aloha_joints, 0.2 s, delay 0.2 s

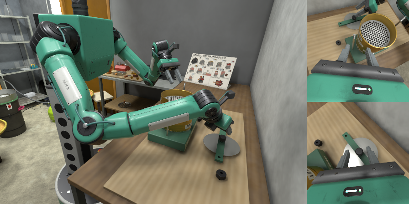R joints 44 28 -32 77 -117 65 -28, 777 -206 105, 47 52 -71, 73 -68 -1, 50. L joints 42 14 -41 121 -144 92 17, 558 -20 237, 50 -50 -71, -71 -71 0, 48. Torso joints 680. Base. Camera 610 -815 467, -19 89 -41, 98 22 3
[0.726, 0.246, -0.719, 2.111, -2.520, 1.610, 0.303, 0.43, 0.776, 0.495, -0.565, 1.339, -2.041, 1.129, -0.485, 0.45, 0.680, 0.000, 0.000, 0.000]

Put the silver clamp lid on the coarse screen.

[0.666, 0.335, -0.654, 1.994, -2.565, 1.468, 0.273, 0.43, 0.776, 0.495, -0.565, 1.339, -2.043, 1.128, -0.482, 0.45, 0.680, 0.000, 0.000, 0.000]
